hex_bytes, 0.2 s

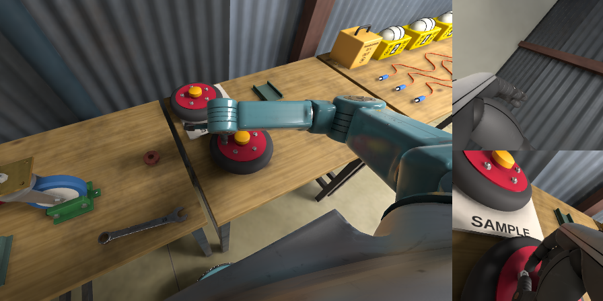R 2 479 400, 0 100 -1, 24 1 97, 1, tips 17 35 107, 18 58 107, 7 43 70. L -552 -96 73, -35 -2 94, 90 26 34, 96, tips 15 12 123, 21 -106 124, 4 -106 125. Base. Head -25 54. Camera 535, 0 81 59, 100 0 0

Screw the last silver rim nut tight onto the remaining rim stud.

7F87F78007EB811A9AFFF7E775088E7DB89B88080180081A800800800800800800000800800800800800800800800800800800800800800
